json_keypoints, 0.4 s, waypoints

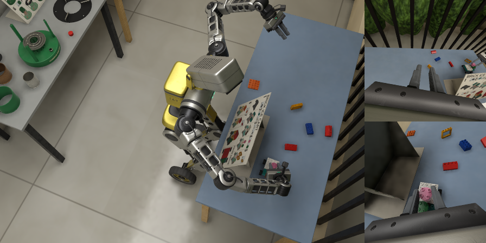R 505 -140 113, -28 69 -67, 93 38 0, 30. L 334 436 409, 79 -21 -58, -26 -97 0, 20. Base. Camera 359 -819 1914, -20 37 -91, 92 39 -4
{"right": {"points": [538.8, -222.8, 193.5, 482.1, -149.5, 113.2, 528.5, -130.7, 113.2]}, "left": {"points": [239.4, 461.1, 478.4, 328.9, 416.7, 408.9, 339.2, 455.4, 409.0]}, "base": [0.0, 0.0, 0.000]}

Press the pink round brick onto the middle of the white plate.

{"right": {"points": [531.7, -205.5, 174.9, 489.0, -126.5, 94.6, 507.6, -119.0, 94.6]}, "left": {"points": [239.7, 461.5, 478.6, 328.9, 416.8, 409.0, 339.2, 455.4, 408.9]}, "base": [-0.2, 0.0, 0.000]}
